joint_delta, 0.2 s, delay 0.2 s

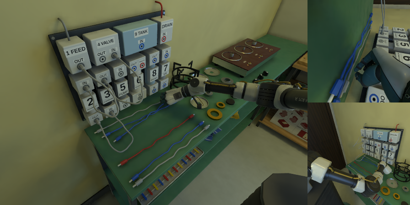R joints 2 56 70 101 -28 -117, 480 -615 832, 62 -49 -62, 61 79 -1, 0, tips 10 39 122, 18 51 126, 6 44 73, -10 41 65, -21 39 59. Torso joints 374. Base. Camera 388 119 1481, 15 -73 -67, -98 -21 1

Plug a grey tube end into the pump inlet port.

R647447329503402374501t503497502i501501500m500500501r500500501l500500501 B500500500
